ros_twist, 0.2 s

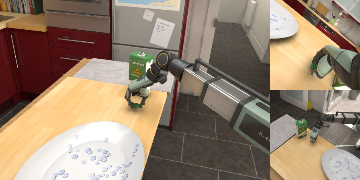R 689 158 56, 0 0 -100, 66 75 0, 19, tips 14 30 123, 24 63 125, 6 64 125, -10 43 56. Camera -57 641 612, 74 -47 -48, -52 -86 4

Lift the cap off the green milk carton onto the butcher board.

twist: {linear: {x: -0.001, y: -0.003, z: -0.004}, angular: {x: 0.00, y: 0.00, z: 0.00}}
gripper: {position: 0.004}
thumb: {thumb_x: 0.010, thumb_y: 0.006, thumb_z: -0.001}
index: {index_x: 0.000, index_y: 0.000, index_z: 0.000}
middle: {middle_x: 0.000, middle_y: 0.000, middle_z: 0.000}
ring: {ring_x: 0.000, ring_y: 0.000, ring_z: 0.000}
